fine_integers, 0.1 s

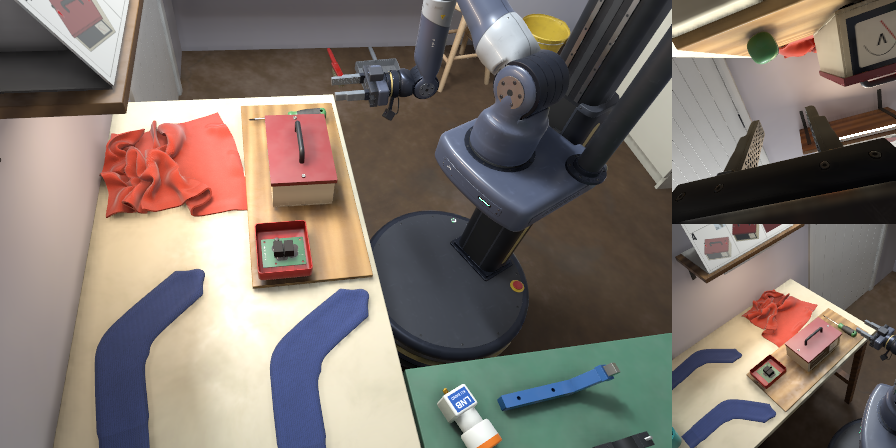R 264 -369 109, 91 -42 -6, 42 91 1, 52. Base. Camera 857 418 843, -38 -47 -80, -83 55 8
26387,-36918,10888,3593,16012,-3220,5212,0,0,0

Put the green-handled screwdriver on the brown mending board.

25074,-36362,12850,3545,15945,-3274,5212,3,3,1
